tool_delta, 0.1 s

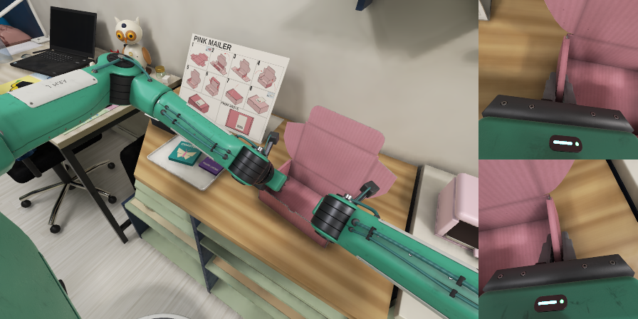R 276 553 342, 44 78 45, 71 1 -70, 14. L 123 550 484, 46 75 47, 72 -1 -69, 9. Base. Camera 575, 1 70 72, 100 -1 0

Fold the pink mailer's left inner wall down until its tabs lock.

R490503518498505500500 L486495520500501500515 B500500500
